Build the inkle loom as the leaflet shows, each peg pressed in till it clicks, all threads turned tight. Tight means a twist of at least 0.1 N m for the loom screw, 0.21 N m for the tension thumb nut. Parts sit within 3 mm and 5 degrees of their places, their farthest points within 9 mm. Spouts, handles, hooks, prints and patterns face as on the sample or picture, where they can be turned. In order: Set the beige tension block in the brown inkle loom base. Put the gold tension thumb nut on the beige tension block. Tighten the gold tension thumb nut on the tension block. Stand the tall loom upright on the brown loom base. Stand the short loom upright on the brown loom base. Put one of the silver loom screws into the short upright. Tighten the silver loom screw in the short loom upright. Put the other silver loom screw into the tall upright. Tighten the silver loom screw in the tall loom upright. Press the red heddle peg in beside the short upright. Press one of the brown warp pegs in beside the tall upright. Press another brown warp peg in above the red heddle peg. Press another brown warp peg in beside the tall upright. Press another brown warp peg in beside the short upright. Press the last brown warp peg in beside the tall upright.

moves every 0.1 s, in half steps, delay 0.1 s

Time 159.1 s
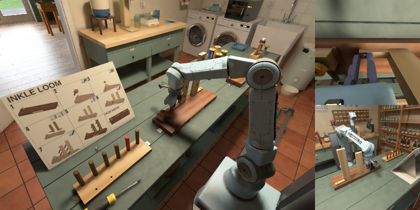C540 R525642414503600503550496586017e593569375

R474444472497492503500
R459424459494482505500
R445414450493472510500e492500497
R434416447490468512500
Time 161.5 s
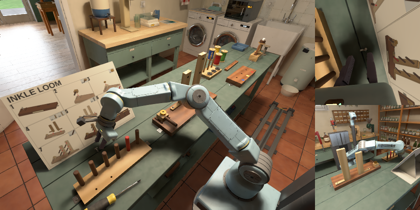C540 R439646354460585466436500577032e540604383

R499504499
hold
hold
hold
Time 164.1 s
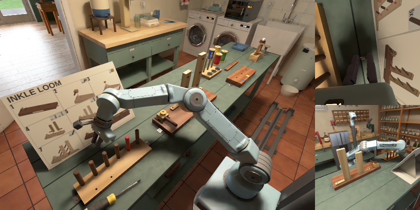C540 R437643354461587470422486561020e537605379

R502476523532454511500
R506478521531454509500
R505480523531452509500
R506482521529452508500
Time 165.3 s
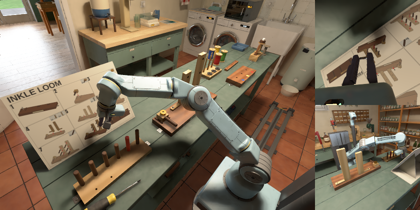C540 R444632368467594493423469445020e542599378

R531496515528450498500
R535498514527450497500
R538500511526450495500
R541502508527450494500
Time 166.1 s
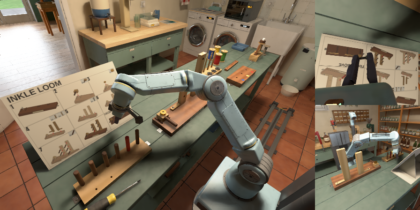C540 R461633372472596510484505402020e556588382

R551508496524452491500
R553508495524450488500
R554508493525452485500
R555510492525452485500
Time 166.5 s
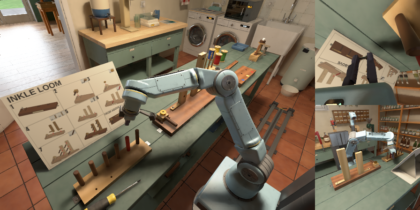C540 R472634371475595518521524405020e565582381

R554510490522452485500e538478497
R557512490523450484500e538480497
R557512488522452482500
R559512483523452481500
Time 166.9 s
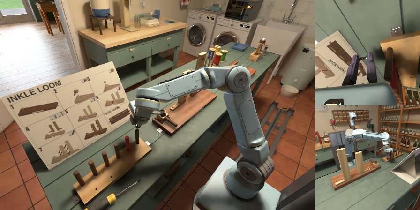C540 R484637369477594527556535425020e574577379

R556514483522452479500
R553514483522452479500
R553514483521452478500e529484484
R550514483521454478500e526486487
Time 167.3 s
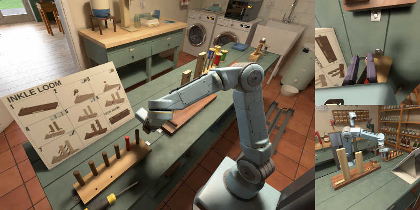C540 R496640365480592535584535458020e581572375

R549516485519454477500
R546516484521454475500
R541516486519454474500
R539520483519456474500
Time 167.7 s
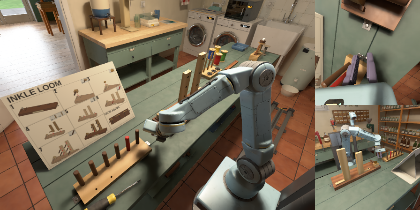C540 R506643362482589542597522494020e585569371

R537524484519458474500e503496489
R532532487515466478500
R523536492509476483500
R510524496
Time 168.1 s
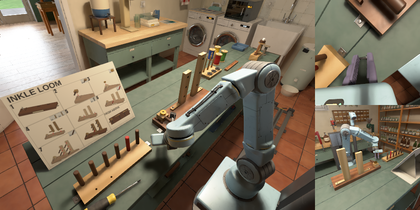C540 R514649359485586549597503524020e584569369

R501508499501498499500
R500500500500500500500
hold
R500500500
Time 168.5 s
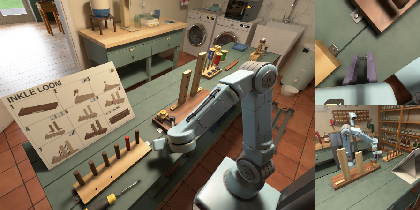C540 R514651358485586549596501527020e584569369

R500502500
R500504500
R500504500
R500504500
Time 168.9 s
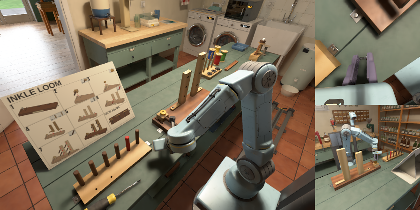C540 R514652358485586549596501527020e584569370

hold
hold
hold
R500500500500500500510
R500500500500500500508
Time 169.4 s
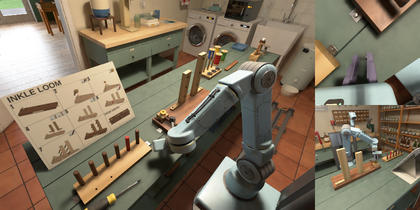C540 R514652358485586549596501527021e583570370

hold
hold
R502494496
R506484492
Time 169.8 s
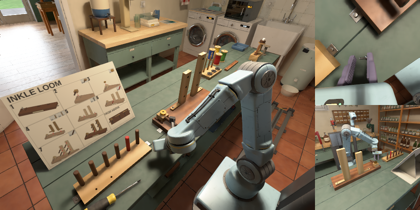C540 R514652358485586549596501527028e584569369

R507480490499492499500
R506484495493474496500e531494509
R504490499489460494500e540498531
R507490502487450495500e544506550
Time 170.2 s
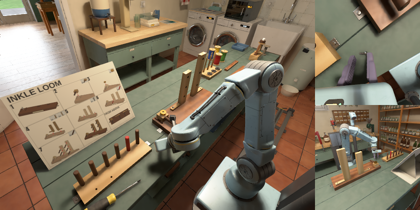C540 R516648357479588542590500543028e590568371

R507492502489444497500e543516566
R508492506490442498500e540524578
R507492507493444501500e537532583
R505492509494444503500
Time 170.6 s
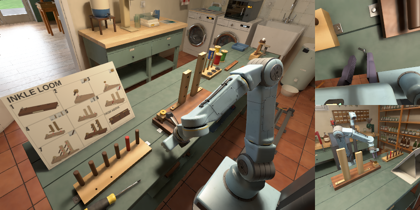C540 R518646358466591525564504576028e599573387

R505492509496442507500
R508492509498442510500
R508492509501444513494
R504494507502446514500
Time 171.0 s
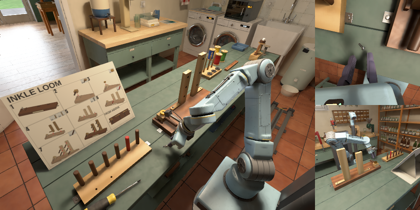C540 R519644360452588506526507596027e607583404

R503496506504444516500
R500498506505446520500
R498500504505452520500
R499502501505462517500e510552546
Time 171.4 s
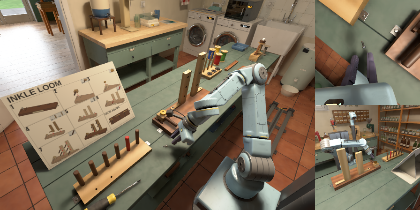C540 R520643361442580489486504599022e612595417

R496504498505474514500
R492510497503486509500
R490512495
R492510497
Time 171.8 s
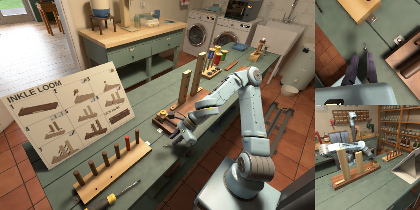C540 R518645361438576483473500596022e612601422

R494506497
R496504501
R499502501
hold
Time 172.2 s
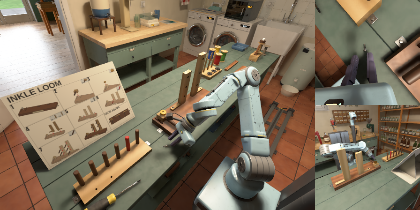C540 R517646360438576483473500596022e611600421

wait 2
R489516497501502499500
R478530494501504499500
R478526491
R489516491
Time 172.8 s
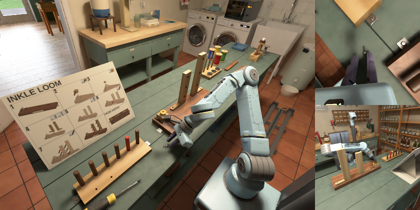C540 R514650359438577484475500597022e606599420

hold
R499502499
hold
R500500500500500500478
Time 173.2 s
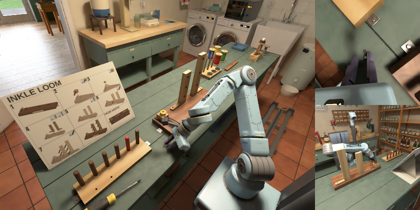C540 R513651359438577484475500597022e604599420

hold
hold
hold
hold
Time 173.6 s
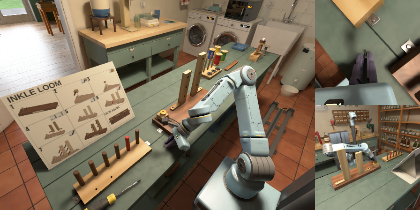C540 R513651359438577484475500597010e604599420

hold
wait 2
R500492500
R500482500497502500500
R505466509492508497500
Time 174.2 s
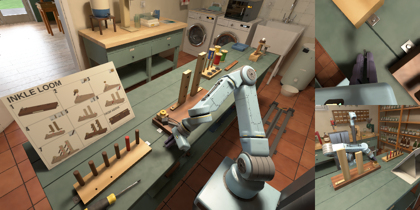C540 R513650358438577484475500597009e605599420

R512456519483516494500e529512511
R522456529472526491500
R531460536465534486500
R544464541462538486500
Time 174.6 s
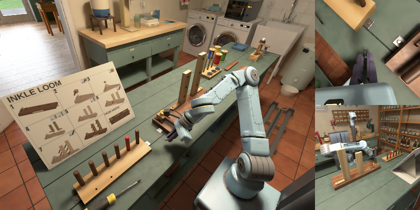C540 R517641363440577481490517598009e614602423

R554470543464540485500
R566472547462540483500
R576474546462538483500
R586476545464538482500e593540503
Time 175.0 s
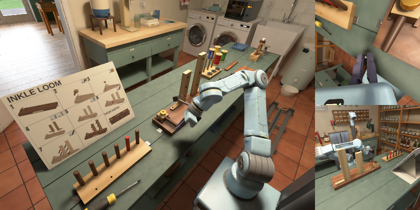C540 R530634373442578476521543588009e632608424

R595478545464538479500e599540495
R600480548464538479500
R602482550464538479500
R602484553465538478500
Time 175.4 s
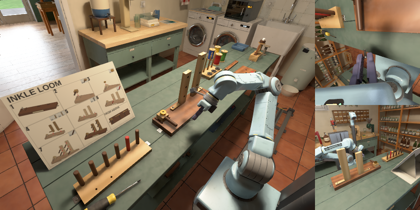C540 R551630383445578470550559563009e655617421

R597488557465538478500
R593490564465538478500
R584492572467538476500
R571494584467538473500
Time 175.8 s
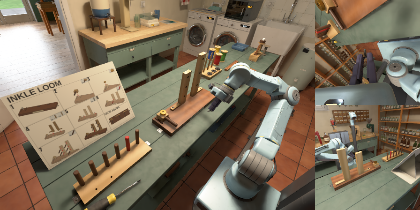C540 R572627396448578464573562528009e673622412

R558496594467538473500
R541500605468538472500
R526502613468538472500
R508508616471536472500
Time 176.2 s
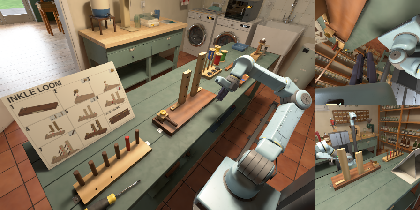C540 R583626416452577458587549491009e675619408

R495510617473536474500e444478534
R479514615474534472500
R472518614473534471500
R465522609473536471500
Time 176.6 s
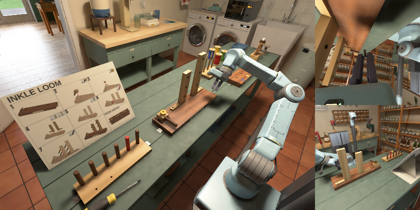C540 R582628441455576453588527460009e661614416

R461528602475534471500
R466534575482524478500e425510543
R474536552489516486500e449520534
R488532528496508493500
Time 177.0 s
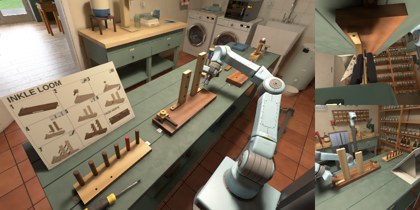C540 R576634459458575449579503439009e646616425

R491526511
R499518501
R500512500
R500506500
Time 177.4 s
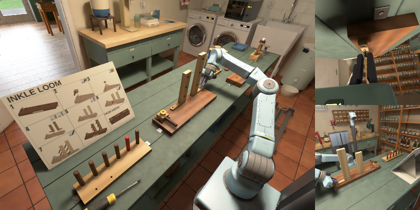C540 R574639462458575449578501437009e645618426

R500504500
R500502500
hold
hold
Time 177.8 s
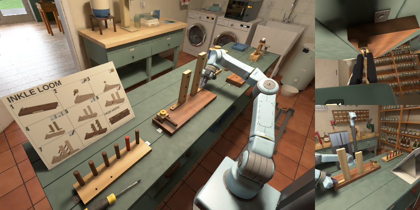C540 R574640462458575449578501437009e645618426

R499498501494506497500
R497496503492510494500
R499498501494508497500
R500502500
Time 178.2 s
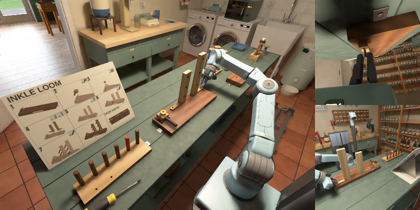C540 R574639462457574448575497434009e645618426

R501506501
R500506500
R500506500
R500506500
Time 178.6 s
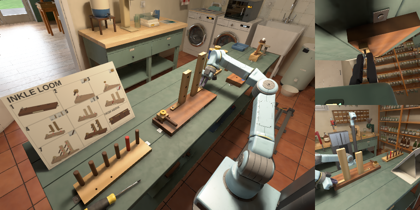C540 R574640462457574448575497433009e645619426

hold
R500502500
hold
hold
R500504500
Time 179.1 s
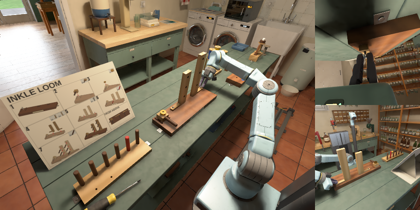C540 R574641462457574448575497433009e646619426

R500508500
hold
hold
hold
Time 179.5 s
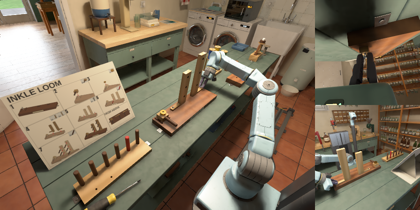C540 R574642462457574448575497433009e646620427

R500500500500500500510
R500500500500500500508
hold
hold
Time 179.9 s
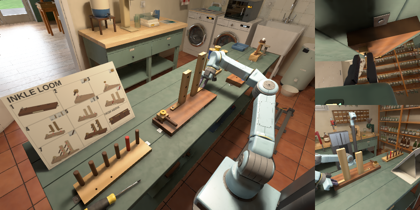C540 R574642462457574448575497433017e646620427

R497500500511492498500
R497500500531476498500
R500500500548460496500
R500500500555452492500e491456478
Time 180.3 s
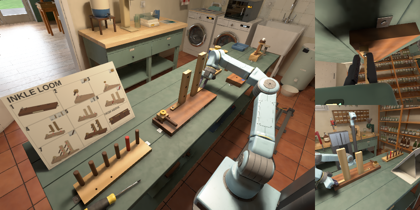C540 R574642462466584458584507447017e645614424

R500502500557446488500
R503502503554444485500
R503502503544450483500
R503500503532460484500e492472483
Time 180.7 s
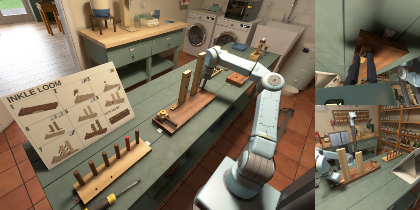C540 R575642462488598486599510487017e642604419

R501500501520474489500
R500500500513484493500
R500500500509490495500
R501500501504494496500
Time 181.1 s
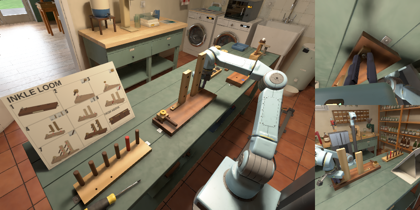C540 R575642463496600496600504503017e641602417

R500500500503496497500
R500500500
hold
R500500500500500500500
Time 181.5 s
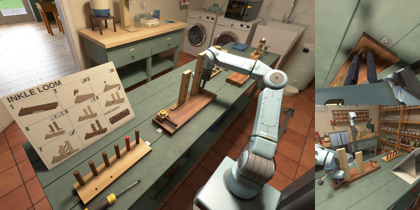C540 R575642463498600498600502505017e641601417

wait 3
R499504499
R496506498500506500482
R497504497499540499500
R499500496499578499500e500500500
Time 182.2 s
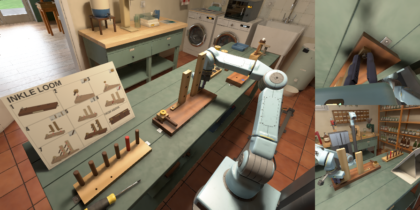C540 R574643462498600497600502499014e641601417

R499500496500594497500
R500500497499598496500e499500499
R499500499499598496500
R499500499499598496500e499498499
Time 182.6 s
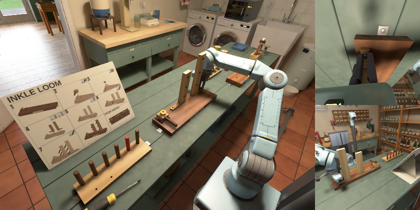C540 R574643462498600497576500435009e641601416

R499500499499600496500
R499500499499600496500e497496500
R497500500499600496500
R497500500499598496500e494496500
